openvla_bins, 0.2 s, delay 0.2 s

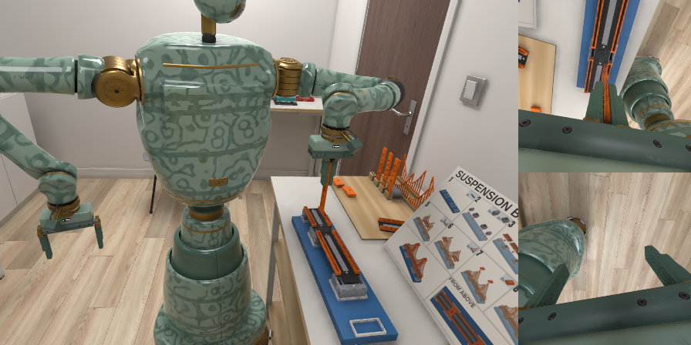R -492 203 862, -5 90 44, -91 13 -38, 110. L 180 21 859, -5 89 45, -99 2 -14, 6. Base. Camera 1376, 5 -90 -44

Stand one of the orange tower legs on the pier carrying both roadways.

128 128 128 128 128 128 255 128 134 131 128 127 127 15 128 128 128
